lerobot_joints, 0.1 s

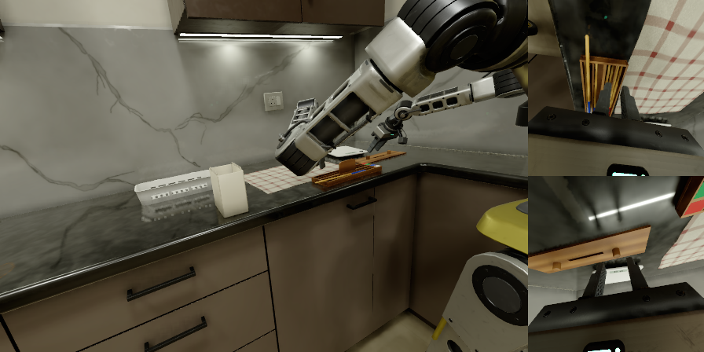R joints 72 24 -87 60 -124 42 35, 684 -140 908, 63 16 -76, -23 97 1, 37. L joints 43 31 -35 88 54 -88 134, 537 185 920, 24 -26 -93, 95 24 18, 18. Torso joints 462. Camera -257 542 1139, 95 -18 -27, -21 -97 -11
{"right_j1.pos": 72.3, "right_j2.pos": 23.9, "right_j3.pos": -87.2, "right_j4.pos": 59.8, "right_j5.pos": -123.7, "right_j6.pos": 42.3, "right_j7.pos": 34.7, "right_grip.pos": 34, "left_j1.pos": 43.1, "left_j2.pos": 31.3, "left_j3.pos": -35.5, "left_j4.pos": 88.3, "left_j5.pos": 53.7, "left_j6.pos": -88.4, "left_j7.pos": 133.6, "left_grip.pos": 16, "t1.pos": 462.1}

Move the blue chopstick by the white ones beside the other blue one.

{"right_j1.pos": 72.2, "right_j2.pos": 23.9, "right_j3.pos": -87.2, "right_j4.pos": 59.7, "right_j5.pos": -123.6, "right_j6.pos": 42.2, "right_j7.pos": 34.7, "right_grip.pos": 34, "left_j1.pos": 35.2, "left_j2.pos": 39.5, "left_j3.pos": -31.9, "left_j4.pos": 100.3, "left_j5.pos": 57.8, "left_j6.pos": -87.6, "left_j7.pos": 136.4, "left_grip.pos": 17, "t1.pos": 462.2}
